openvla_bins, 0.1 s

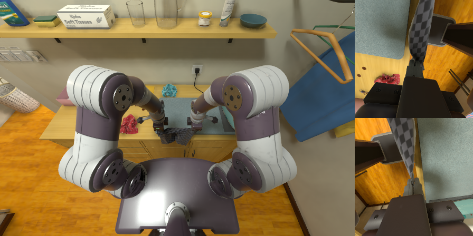R 97 67 693, 0 53 85, -1 -85 53, 6. L -94 69 692, 0 54 84, 0 84 -54, 2. Base. Head 0 57. Camera 1676, 0 -54 -84

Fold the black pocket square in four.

128 128 128 128 128 128 14 128 128 128 128 128 128 13 128 128 128 128 128
